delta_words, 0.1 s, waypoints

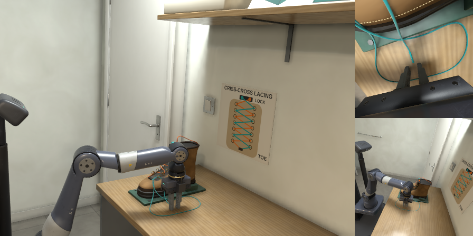R 27 627 1238, 0 100 1, 83 0 55, 21. Base. Camera 642, 1 21 98, 100 -6 0

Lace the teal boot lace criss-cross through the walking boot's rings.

R right 0 tipaway 0 open 1 B500500500
